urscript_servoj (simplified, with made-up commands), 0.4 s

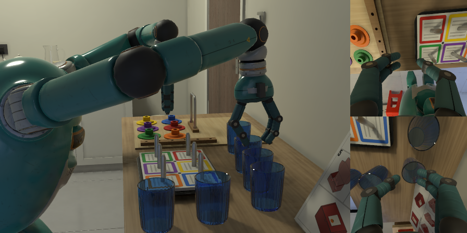R joints 133 76 -83 83 103 -96 30, 594 -291 164, 7 -1 -100, 99 12 7, 35, tips 0 -27 145, 12 26 146, -12 26 147. L joints 136 65 -74 114 -66 95 -16, 432 100 162, 0 -1 -100, -12 -99 1, 34, tips 0 26 146, 12 -25 147, -12 -25 146. Torso joints 316. Base. Camera 294 -1209 436, 12 97 -22, 99 -13 -1
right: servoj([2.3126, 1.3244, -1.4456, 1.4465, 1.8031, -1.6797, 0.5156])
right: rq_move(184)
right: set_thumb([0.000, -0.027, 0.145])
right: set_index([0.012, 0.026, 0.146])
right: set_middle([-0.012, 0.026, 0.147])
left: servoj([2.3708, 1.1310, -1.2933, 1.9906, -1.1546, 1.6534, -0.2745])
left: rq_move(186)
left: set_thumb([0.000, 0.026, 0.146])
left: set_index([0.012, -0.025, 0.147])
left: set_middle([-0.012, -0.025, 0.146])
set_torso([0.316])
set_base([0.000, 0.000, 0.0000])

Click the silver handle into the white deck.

right: servoj([2.3877, 1.1222, -1.4358, 1.4738, 1.7522, -1.6685, 0.8969])
right: rq_move(203)
right: set_thumb([0.000, -0.021, 0.145])
right: set_index([0.012, 0.021, 0.146])
right: set_middle([-0.012, 0.020, 0.146])
left: servoj([2.3196, 1.3260, -1.2862, 1.8708, -1.1867, 1.7408, -0.7110])
left: rq_move(185)
